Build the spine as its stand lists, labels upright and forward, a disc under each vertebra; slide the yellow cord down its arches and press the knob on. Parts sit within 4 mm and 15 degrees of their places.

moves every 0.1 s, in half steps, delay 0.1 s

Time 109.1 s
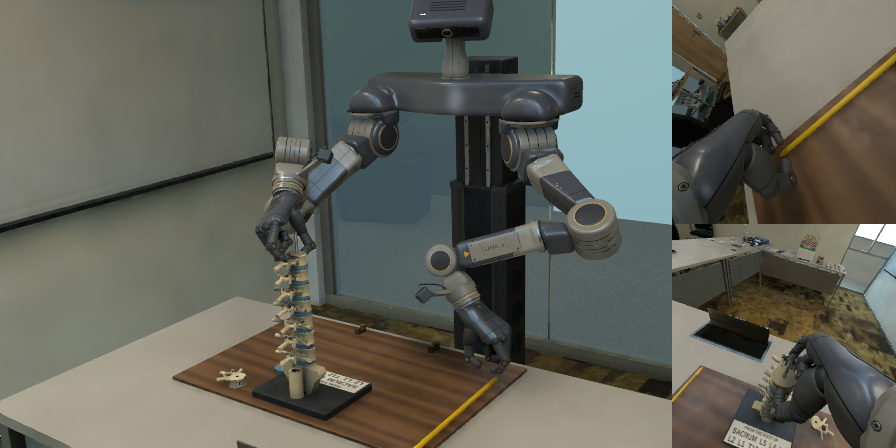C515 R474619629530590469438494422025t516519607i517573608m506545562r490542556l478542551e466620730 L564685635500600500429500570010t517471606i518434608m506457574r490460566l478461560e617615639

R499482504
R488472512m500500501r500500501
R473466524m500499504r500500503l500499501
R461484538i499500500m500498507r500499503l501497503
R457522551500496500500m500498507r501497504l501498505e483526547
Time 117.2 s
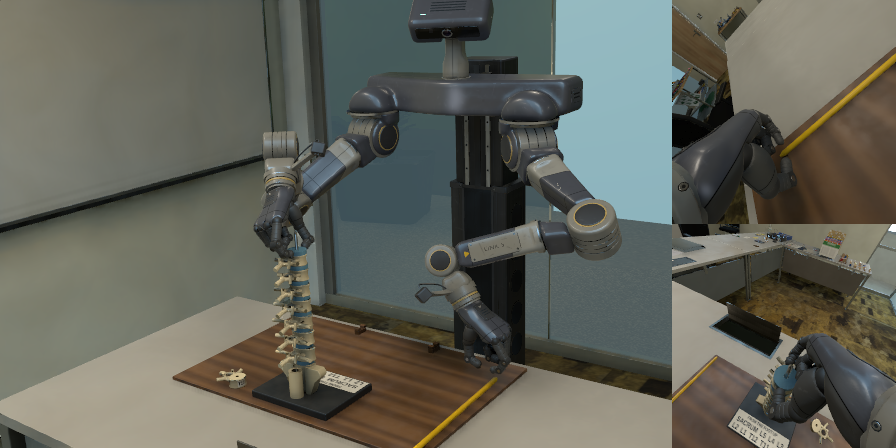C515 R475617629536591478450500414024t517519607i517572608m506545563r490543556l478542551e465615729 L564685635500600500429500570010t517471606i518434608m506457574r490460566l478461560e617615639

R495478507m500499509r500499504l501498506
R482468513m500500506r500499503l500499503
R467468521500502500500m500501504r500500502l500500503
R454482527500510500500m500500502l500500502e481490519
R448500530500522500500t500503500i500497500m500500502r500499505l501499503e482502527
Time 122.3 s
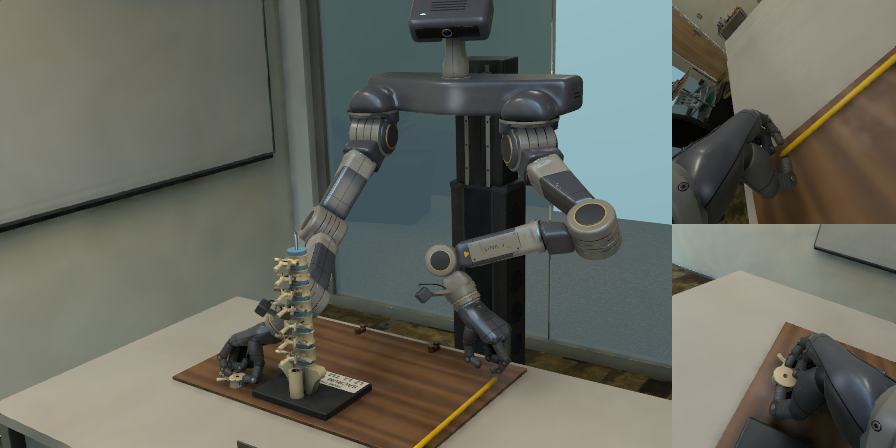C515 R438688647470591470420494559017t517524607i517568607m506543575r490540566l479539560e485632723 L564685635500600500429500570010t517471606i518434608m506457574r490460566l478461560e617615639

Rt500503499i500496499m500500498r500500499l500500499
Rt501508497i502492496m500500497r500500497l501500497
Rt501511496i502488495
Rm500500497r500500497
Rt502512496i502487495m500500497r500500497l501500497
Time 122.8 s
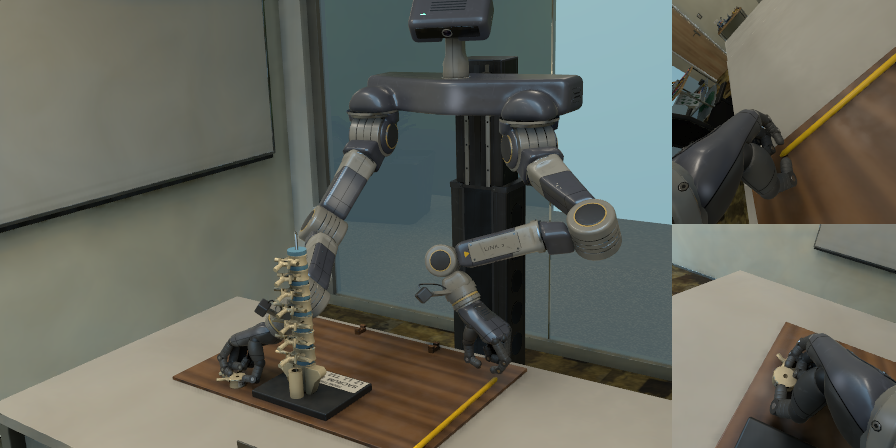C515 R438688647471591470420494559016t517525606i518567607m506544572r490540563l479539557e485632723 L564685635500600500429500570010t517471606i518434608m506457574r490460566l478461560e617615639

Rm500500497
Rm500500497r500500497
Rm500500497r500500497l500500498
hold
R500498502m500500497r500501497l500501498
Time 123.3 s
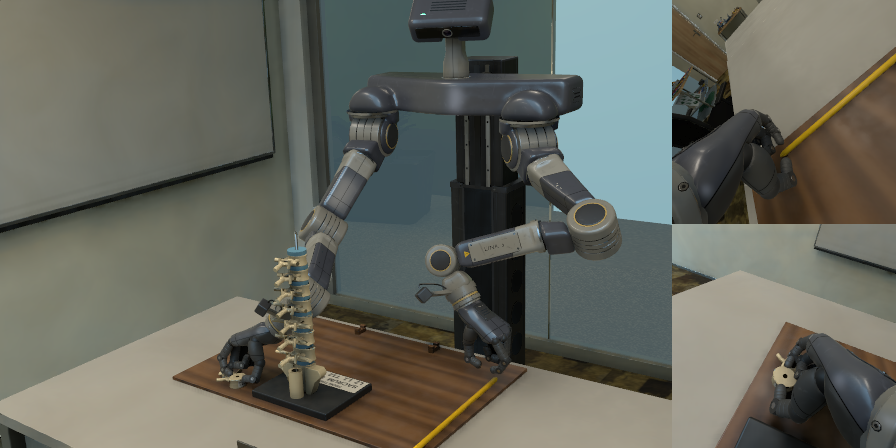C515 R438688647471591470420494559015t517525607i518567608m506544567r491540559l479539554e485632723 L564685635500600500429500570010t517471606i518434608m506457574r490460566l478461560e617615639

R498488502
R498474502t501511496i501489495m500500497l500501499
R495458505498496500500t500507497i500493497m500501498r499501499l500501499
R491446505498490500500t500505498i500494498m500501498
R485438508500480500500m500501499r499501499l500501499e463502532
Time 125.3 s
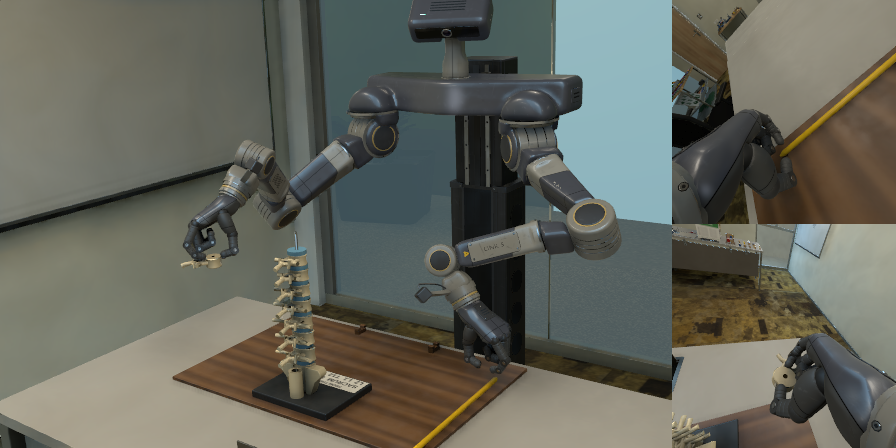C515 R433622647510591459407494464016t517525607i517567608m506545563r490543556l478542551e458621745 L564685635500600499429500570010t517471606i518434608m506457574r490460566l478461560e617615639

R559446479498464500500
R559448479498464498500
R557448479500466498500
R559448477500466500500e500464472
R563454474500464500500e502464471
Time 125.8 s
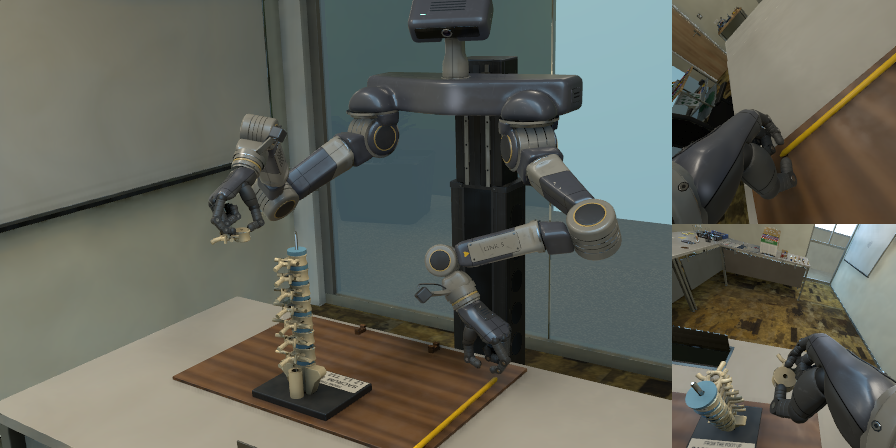C515 R451606640524590465426494433016t517525607i517567608m506545563r490543556l478542551e457611737 L564685635500600500429500570010t517471606i518434608m506457574r490460566l478461560e617615639

R567462473500464500500e507470469
R567472473500466500500e513478468
R567482473500468500500e515484469
R559490477498472498500
R548498480498478498500
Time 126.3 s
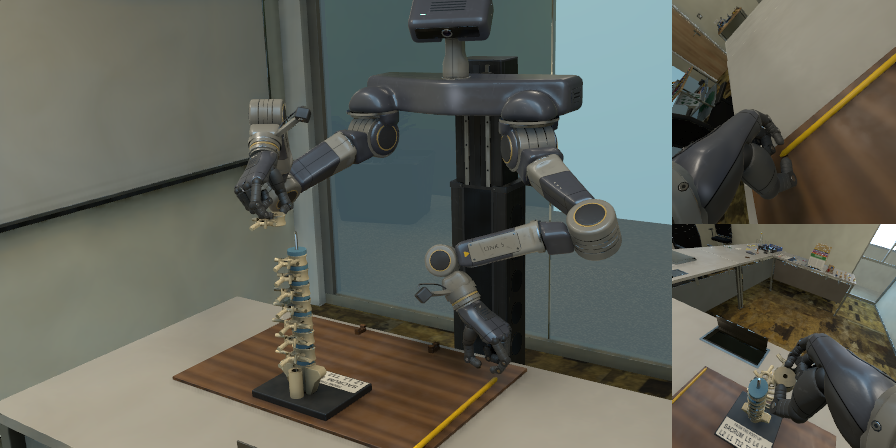C515 R468600633533591474449494414016t517525607i517567608m506545563r490543556l478542551e459606730 L564685635500600500429500570010t517471606i518434608m506457574r490460566l478461560e617615639

R534502487500486500500
R525502492500492500500
R514500498500496500500
hold
hold
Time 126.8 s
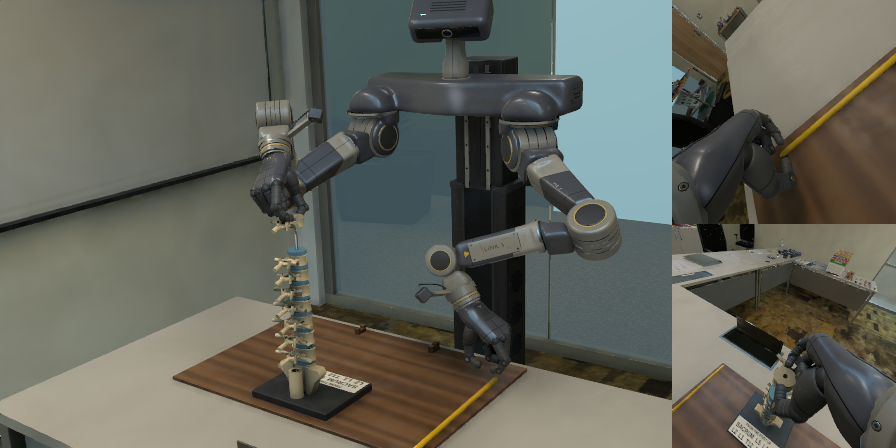C515 R475600630536591477458494410016t517525607i517567608m506545563r490543556l478542551e462605726 L564685635500600500429500570010t517471606i518434608m506457574r490460566l478461560e617615639

R498506502t500506498i501492497 L506502499
R498512500500504500500t501509497i502490496 L511508494
R498512500t501509496 L513514492500498500500
R500510502t501510496i502489495 L511518494
R501510504 L508520497
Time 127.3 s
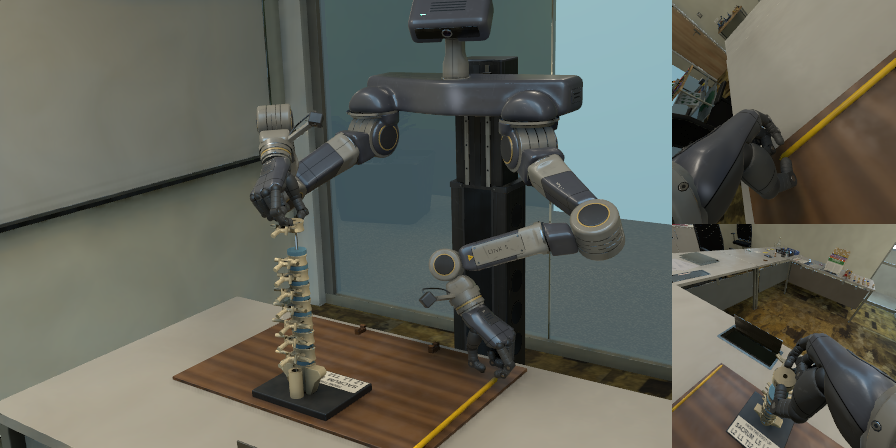C515 R475603629536591477456494410016t517525607i518567608m506545563r490543556l478542551e462607727 L566688633500600500428500570010t517471606i518434608m506457574r490460566l478461560e619616640

R501510504 L504518499
R499512504 L500514502
R500518502 L500508502t500496500i500504500
R500526502 L498504502t500495500i500505500
R500530502t501508497i502491496 Li500505500
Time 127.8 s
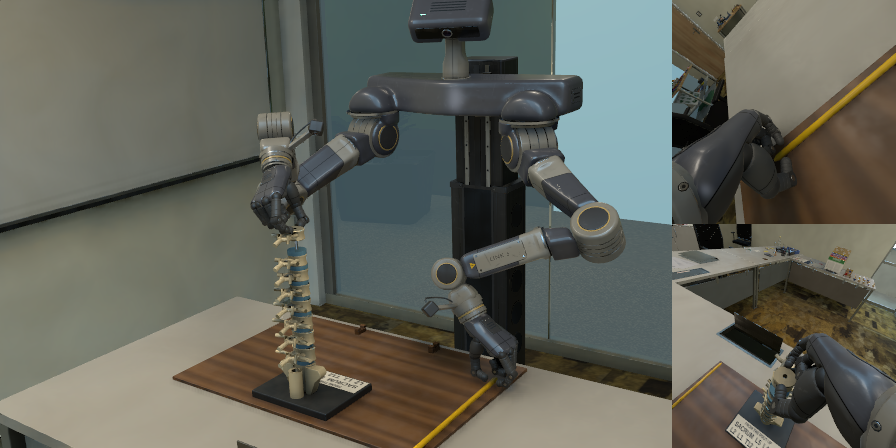C515 R475607630536591477456494410016t517525607i517567608m506545563r490543556l478542551e463609728 L567691633500600500428500570008t517470606i518436608m506457574r490460566l478461560e620617640

R500526502t500503499i500497499 L500500502i501506500
R500518502t500499500i500501500 Li501506500
Rt500498500i500502500 Lt501499500i501506500
Rt500496500i500504500 Lt500498500i500506499
R500502502t499495500i499505500 Lt500497500i500501499
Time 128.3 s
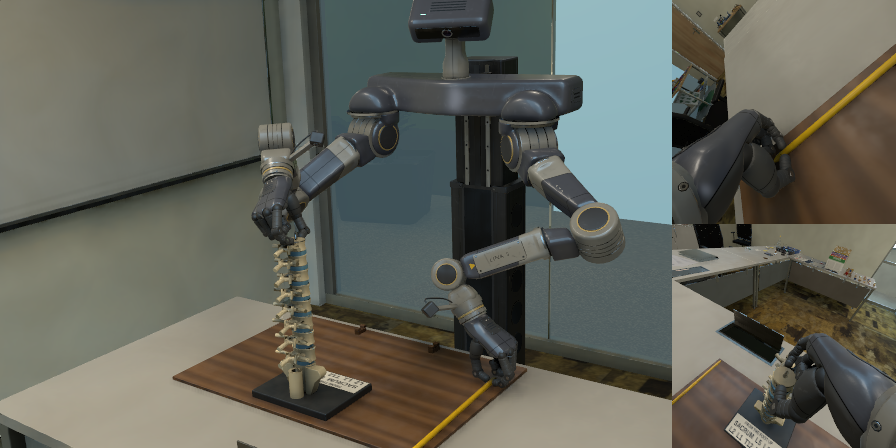C515 R475612630536591477456494410018t517523607i518568607m506545563r490543556l478542551e463613729 L567692633500600500428500570000t518466607i519444609m506457574r490460566l478461560e619617640

Rt499495500i498508501m500499505r500498504l500498504 Lt500497498i500504497
Rt500498500i499508501m500499506r500499504l500499503 Lt501490494i502511493m500500497r500500497l501500498
Ri498507501m500500507r500498507l501498506 Lt502483489i504518488
Rt500500499i499505501m500500506 Lt502481488i503519487m500500497r500500497l501499497
Ri500501500m500500505r500500504l500500503 Lt503480488i501519487m500500497r500500497l501500497
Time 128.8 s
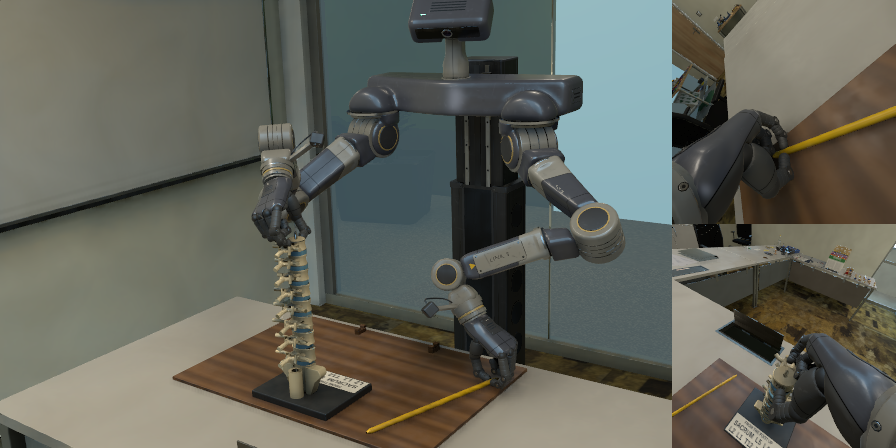C515 R475612629535591477456494410026t516519607i516577608m506544569r490541561l478540555e463613729 L567692633500600500428500570000t516464605i521446607m506457572r490460564l479461558e619617640

Ri500499500m500499504r500500502l500500502 Lt505481488i503519486m500500497r500500497
Rm500500502r500500502l500500502 Lm500500497r500500497l500500498
Ri500498500l501499502 Lm500500497r500500497l500500498
R499490504i500498500r500500502
R497480505r500499501 Lt506481488m500500497r500499497l500499498
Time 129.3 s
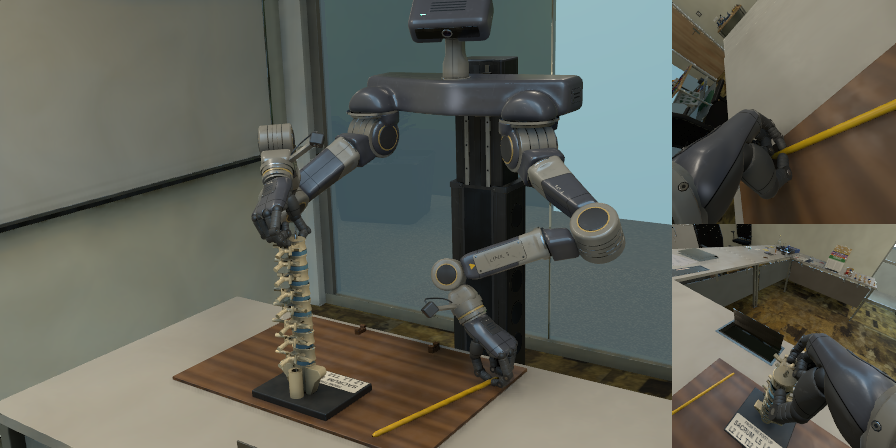C515 R475612630536591477456494410026t516519606i516576608m506544574r490541565l479539559e463613729 L567692633500600500429500570000t515463605i519446608m506457567r490460560l479460554e619617640

R481470511e488478504 L500492502
R465466522 L500482502m500500497l500499498
R450470544500504500500 L500470502
R443480566498510500500t500501500i500497500 L500462502m500499498r500499499l500499499e501482492
R447486585500516500500i500498499 L500452502e500476490
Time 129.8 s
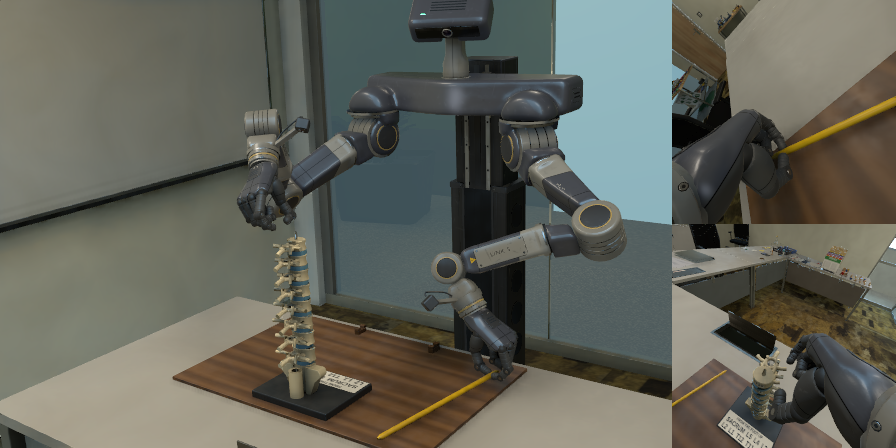C515 R466605636535591476454494411025t516519606i516575608m506544574r490540566l479539559e460609732 L567687633500600500428500570000t516463605i519446608m506457564r490459557l478459552e620616640

R455488598500518500500t501508499i501492498m500500498r500501498l500500499 L498442502e500474490
R463488603500516500500t501502500i500499500m500500501r500501500l500500501 L496440503500506500500m500499500r499499499
R470490604500516500500t501507499i501492498m500500499r500500499l500500499 L496444503500514500500
R472490604502518500500t500497501i500502501m500500501r500500501l500500501e486520565 L496454501500522500500
R473492599502516498500t500499501e488514563 L496464499500532500500
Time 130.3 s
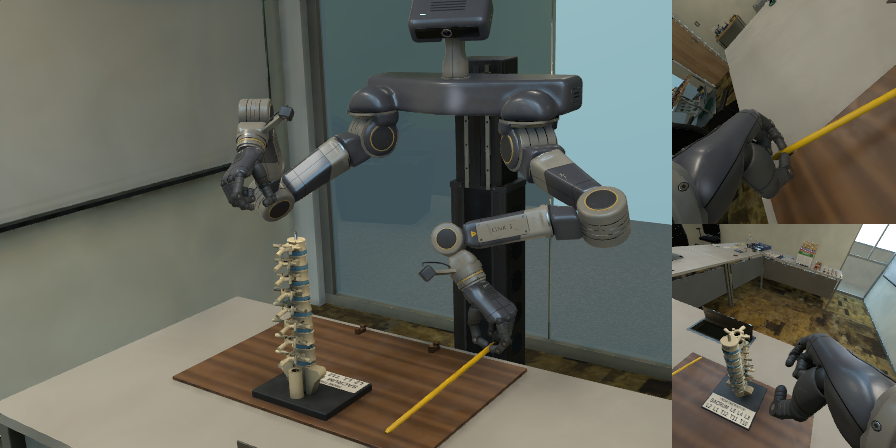C515 R455602663530590469440493420016t517525606i517568606m506544574r490540565l479539559e454616749 L566672633500600500434500575000t517464606i519446608m506455563r490458556l478458551e621609638

R477492587502514498500r500500501 L494468499500536500500
R481494572502512500500 L494470501502538498500
R486494553 L492470501501538496500e509456495
R491496536500502500500 L492470499503536493500
R495498519 L492470499503536491500
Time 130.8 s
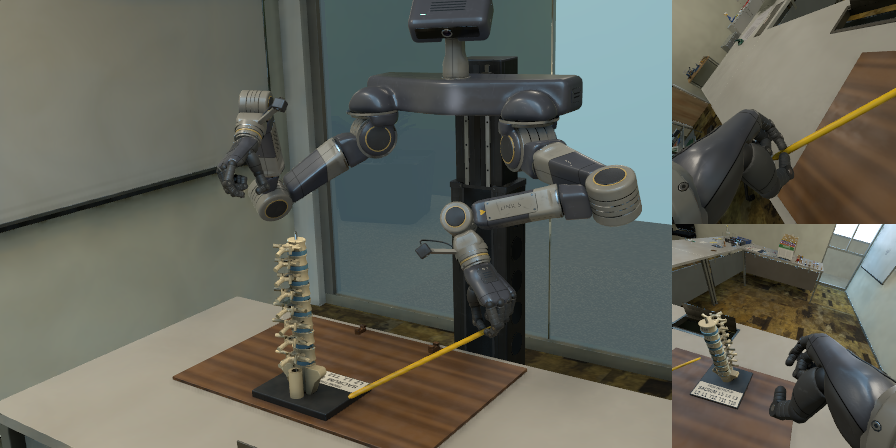C515 R449600682527590467432494427020t517523607i517571607m506544574r490540566l479539560e453620762 L564664633503600501463500593000t517464606i519446608m506455563r490458556l478458551e625598636

L490470500503536491500
L488470500501536492500
R502498502 L488470500501536492500
L486470500501536492500e500460498
L486470500500536490500e500460500
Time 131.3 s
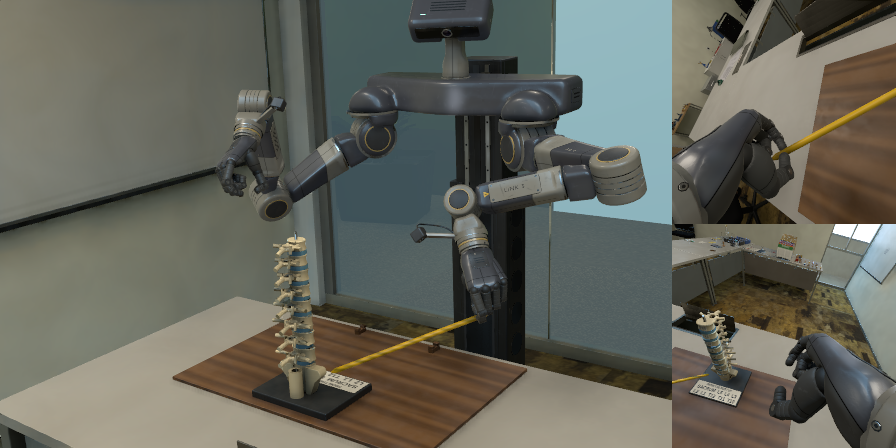C515 R449600683527590467432494427020t517523607i517571607m506544574r490540566l479539560e453620764 L561655632513599500501500600000t517464606i519446608m506455563r490458556l478458551e627586636

L484470500498536490500e498462500
L482470499499536492500
L482470499499536492500
L482470501497536492500
L482470501497536492500
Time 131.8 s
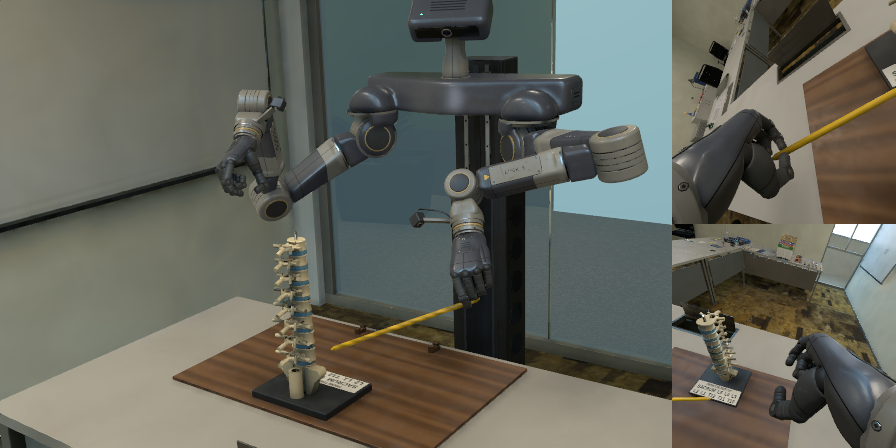C515 R449600683527590467432494427020t517523607i517571607m506544574r490540566l479539560e453620764 L556647632521598492535500594000t517464606i519446608m506455563r490458556l478458551e627577636

L482470499497536492500
L482470499495536493500e505486507
L480470501495536493500e509500505
L482470501495536493500e509500505
L482470499493536493500e511500504
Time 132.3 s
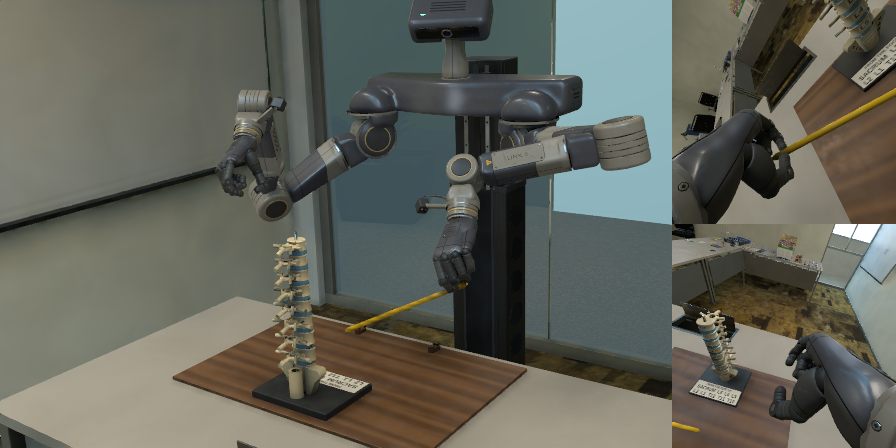C515 R449600683527590467432494427020t517523607i517571607m506544574r490540566l479539560e453620764 L551640631523595481562500578000t517464606i519446608m506455563r490458556l478458551e629573638

L482470501493536493500e513512504
L482470501493536495500e513510506
L482470499491536495500e511490508
L482470499491536495500e509498507
L482470501491536495500e513518504
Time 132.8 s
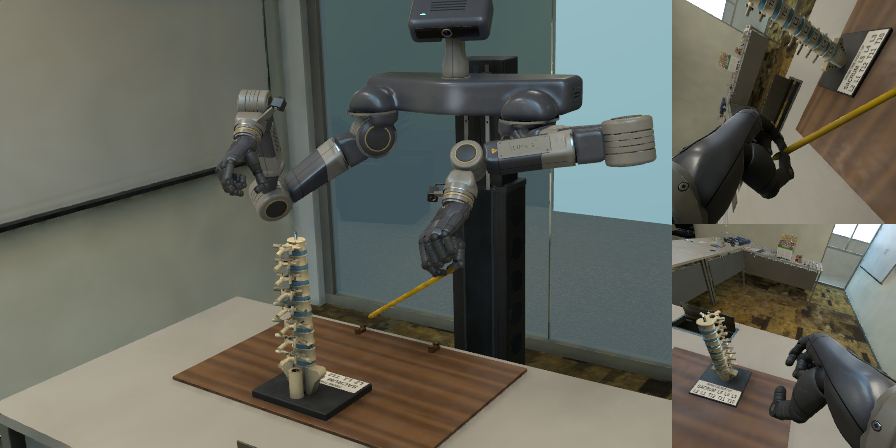C515 R449600683527590467432494427020t517523607i517571607m506544574r490540566l479539560e453620764 L545631630520592466585500552000t517464606i519446608m506455563r490458556l478458551e632573639

L482470501491536497500e513514506
L482472501491536497500e511504506
L482470499491536497500e511492508
L482470501491536497500
L482470501490536500500
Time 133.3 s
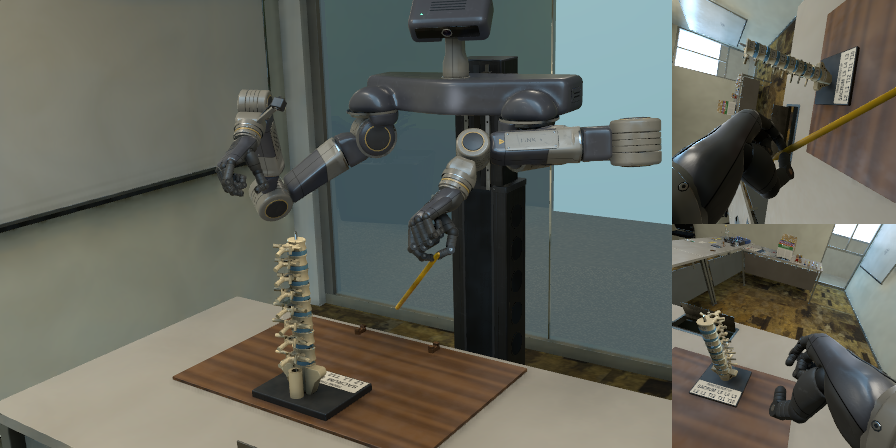C515 R449600683527590467432494427020t517523607i517571607m506544574r490540566l479539560e453620764 L539623629510588454598500521000t517464606i519446608m506455563r490458556l478458551e636574641

L482470501490536500500
L484470500490536500500
L484470500490538502500
L482470501490538502500
L482468499490536502500e504504501
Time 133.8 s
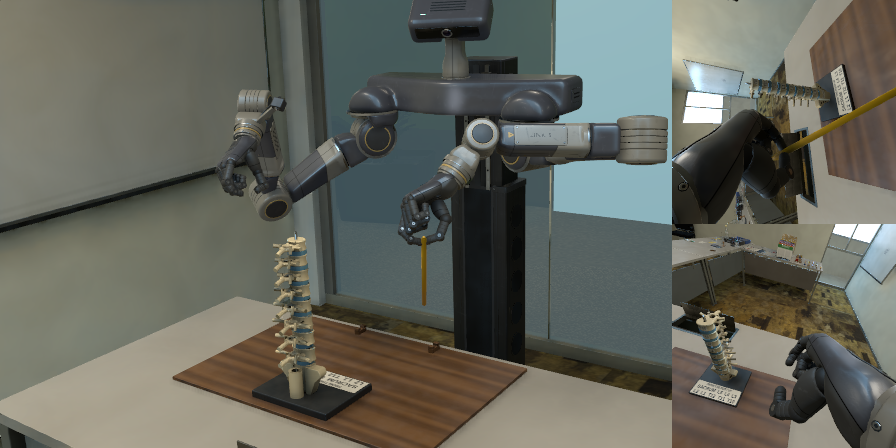C515 R449600683527590467432494427020t517523607i517571607m506544574r490540566l479539560e453620764 L533614628490583444598500482000t517464606i519446608m506455563r490458556l478458551e640574643

L480466499488534504500
L469446499483522507500e480504489
L455424499477510508500e456496477
L447412500473502508500e438502467
L447410500471500511500e432514466
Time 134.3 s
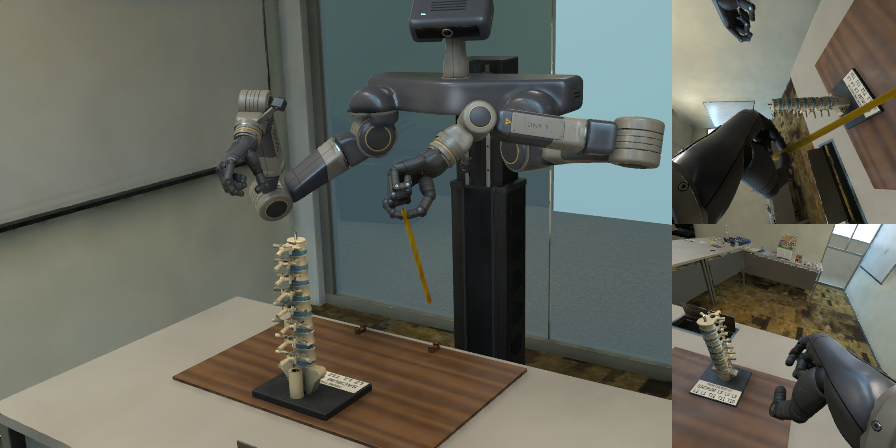C515 R449600683527590467432494427020t517523607i517571607m506544574r490540566l479539560e453620764 L523600627476572435594500465000t517464606i519446608m506455563r490458556l478458551e637574641

L449408498469500511500e426512469
L451408498469498511500e429500475
L453406497469498511500e426498479
L455406497469500511500e433490486
L455406497469500511500e440482491
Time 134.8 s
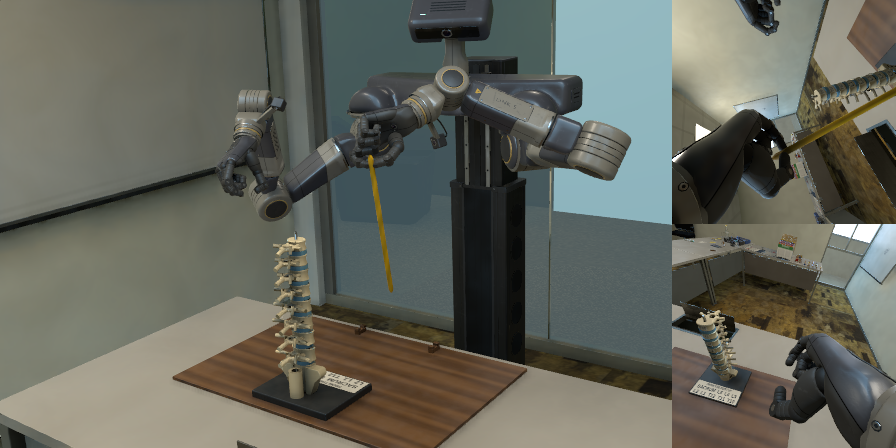C515 R449600683527590467432494427020t517523607i517571607m506544574r490540566l479539560e453620764 L509573625470549418594500466000t517464606i519446608m506455563r490458556l478458551e617576634

L457406497469500511500e439482495
L457408497469500511500
L457406497470500513500e448478502
L461406496479500509500e438484504
L463412498490500504500e433480509
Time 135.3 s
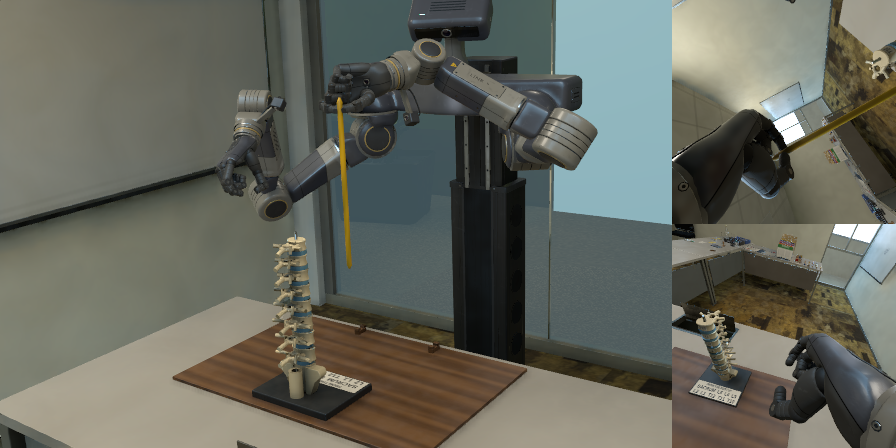C515 R449600683527590467432494427020t517523607i517571607m506544574r490540566l479539560e453620764 L495544623467521408594500466000t517464606i519446608m506455563r490458556l478458551e597568633

L465422497e431480513
L469430499e444478515
L477442497e452480516
L484452499e455490513
L488466500e465492511
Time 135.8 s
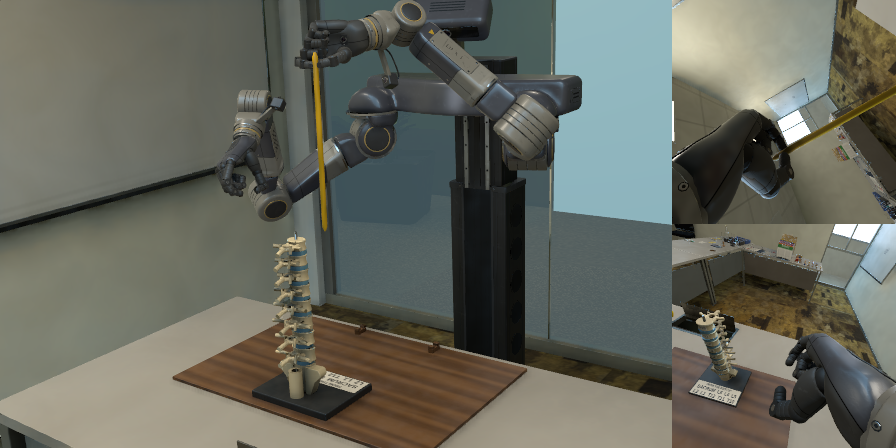C515 R449600684527590467432494427020t517523607i517571607m506544574r490540566l479539560e453620764 L487527622467520408594500466000t517464606i519446608m506455563r490458556l478458551e584563637

L492476501e479492509
L498484500
hold
hold
hold
hold
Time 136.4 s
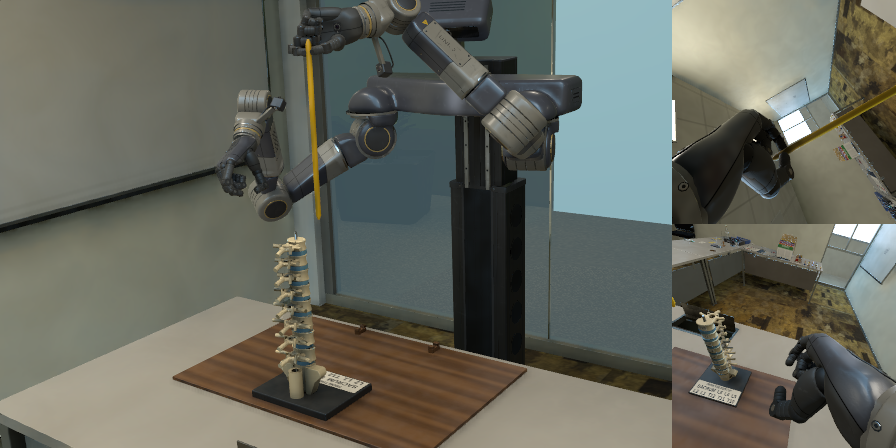C515 R449600683527590467432494427020t517523607i517571607m506544574r490540566l479539560e453620764 L485523622466519408594500466000t517464606i519446608m506455563r490458556l478458551e579561639

hold
hold
L504500501
R504498499
L504500499
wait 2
L500500502t504482489i504518486r500499500l500500499
L496500503t503487493i503514490r500499499
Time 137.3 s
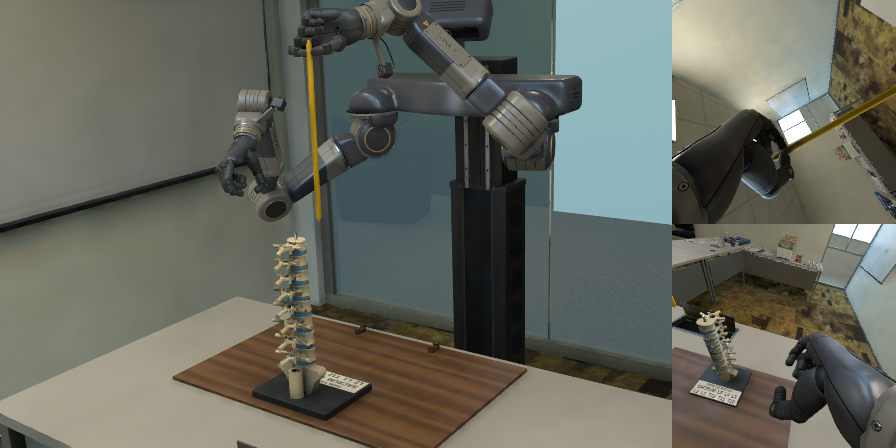C515 R449600683527590467432494427020t517523607i517571607m506544574r490540566l479539560e453620764 L485523622466519408594500466000t517464606i519446608m506455563r490458556l478458551e579561639

L490502504t503491495i502511492
R502500502 L484504502t502493497i502509494
L478506503t502494497i501508495
L474506504t501495498i500507496
L472506502t501496498i499506496
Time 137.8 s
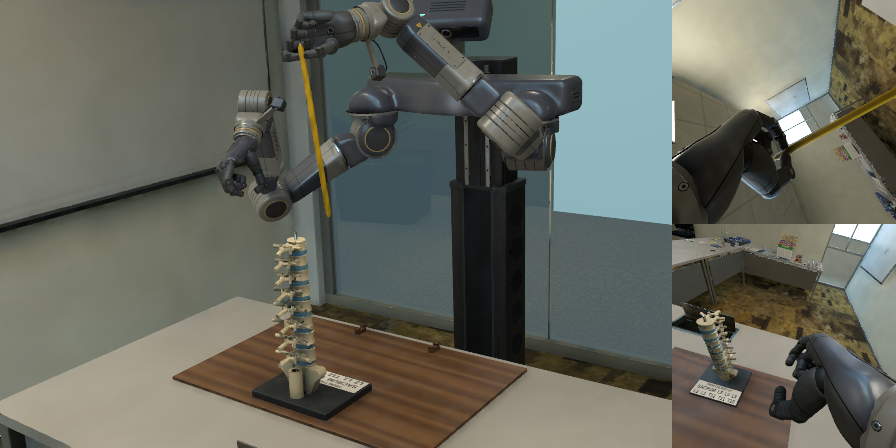C515 R449600683527590467432494427020t517523607i517571607m506544574r490540566l479539560e453620764 L480525622467519408594500466000t518465606i520446608m506455563r490457555l478458550e575562640

L472506502t501496499i501505497
L474508502i501504497r500500501l501500501
L474506504t501496499
L478504503i501503498m500500501
L482504503t500497498r500500501l501500501
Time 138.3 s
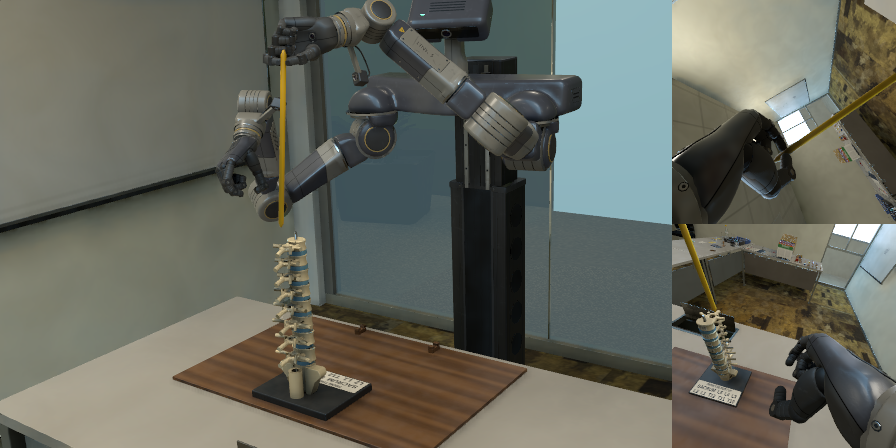C515 R449600683527590467432494427020t517523607i517571607m506544574r490540566l479539560e453620764 L473527623467519408594500466000t519466607i519446608m506455563r490457556l478458551e571562642

L488502502m500501502
L496500501r500501501
Ll500501501
Lm500500501
Lr500500501
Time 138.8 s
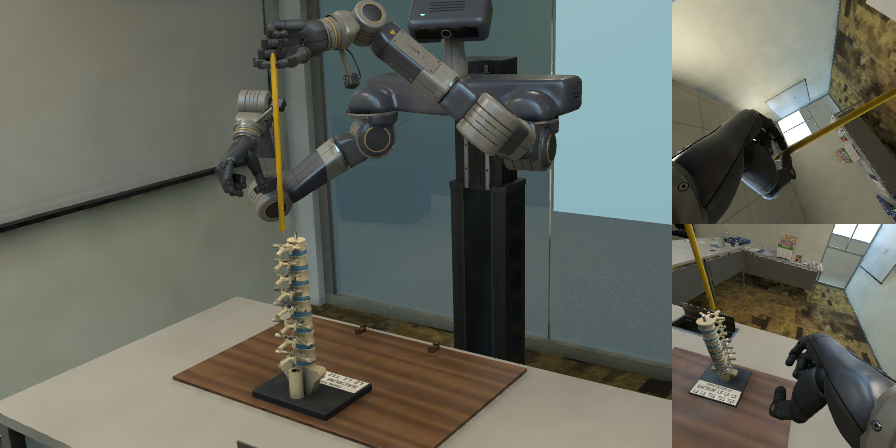C515 R449600683527590467432494427020t517523607i517571607m506544574r490540566l479539560e453620764 L469527623467519408594500466000t519466606i519446608m506456565r490458557l479459552e568562643

hold
L502500502t500496499i500504498
Lt500495498m500500499r500500499
L504500501i501505497r500499498l500499499
L508500499m500499498
